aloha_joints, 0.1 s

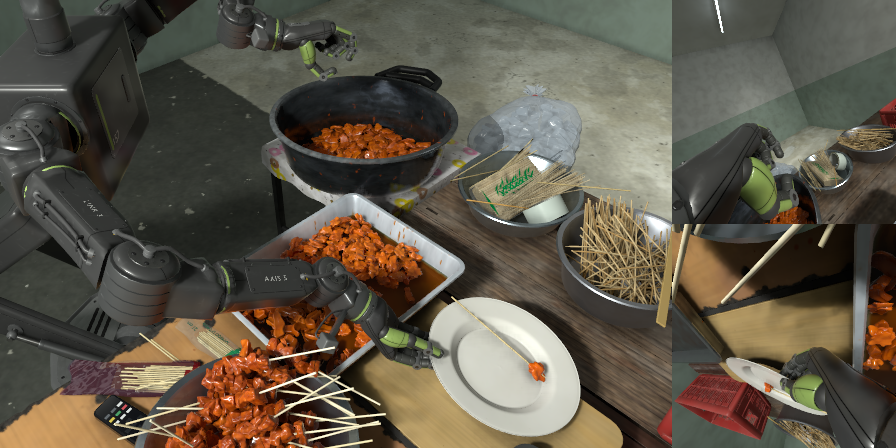R joints 82 47 -111 80 26 -37 -92, 684 -357 91, 99 -16 -1, 0 2 -100, 1, tips 16 63 118, 21 79 126, 4 81 126, -13 81 123, -28 87 110. L joints 117 37 -105 128 37 -94 120, 517 126 340, 60 -5 -80, -75 -39 -54, 13, tips 17 -27 106, 18 -67 108, 6 -43 74, -10 -40 66, -22 -40 59. Torso joints 233. Camera 553 -959 906, -4 74 -67, 100 4 -2
[2.043, 0.651, -1.835, 2.239, 0.650, -1.640, 2.091, 0.14, 0.017, -0.027, 0.106, 0.018, -0.067, 0.108, 0.006, -0.043, 0.074, -0.010, -0.040, 0.066, -0.022, -0.040, 0.059, 1.435, 0.826, -1.938, 1.393, 0.456, -0.639, -1.603, 0.01, 0.016, 0.063, 0.118, 0.021, 0.079, 0.126, 0.004, 0.081, 0.126, -0.013, 0.081, 0.123, -0.028, 0.087, 0.110, 0.233]

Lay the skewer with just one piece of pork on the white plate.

[2.045, 0.651, -1.833, 2.237, 0.653, -1.639, 2.089, 0.14, 0.017, -0.027, 0.106, 0.018, -0.068, 0.108, 0.006, -0.043, 0.074, -0.010, -0.040, 0.065, -0.021, -0.040, 0.059, 1.511, 0.759, -2.008, 1.313, 0.789, -0.652, -1.800, 0.00, 0.021, 0.085, 0.102, 0.021, 0.061, 0.122, 0.004, 0.072, 0.124, -0.012, 0.079, 0.123, -0.028, 0.089, 0.109, 0.233]
